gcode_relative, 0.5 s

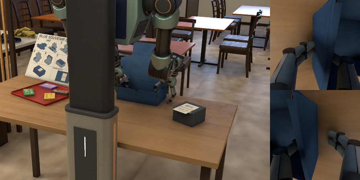R 489 -109 27, 1 29 -96, 0 -96 -29, 55, tips 0 -32 146, 12 40 146, -12 41 145. L 489 133 27, 8 -30 -95, -3 -95 30, 11, tips 0 20 143, 12 -7 144, -12 -7 144. Base. Camera -1281 -653 715, 88 35 -33, 38 -92 3

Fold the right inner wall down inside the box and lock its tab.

T1 G91 G1 X0.0 Y0.0 Z0.0 A0.0 B-0.2 C0.0 S48.4
T1 M100 (index) 0.0 -10.3 1.1
T1 M100 (middle) 0.0 -9.9 0.9
T2 G91 G1 X0.0 Y0.0 Z0.0 A0.0 B0.0 C0.0 S0.2
M100 (base) 0.0 -0.1 0.0
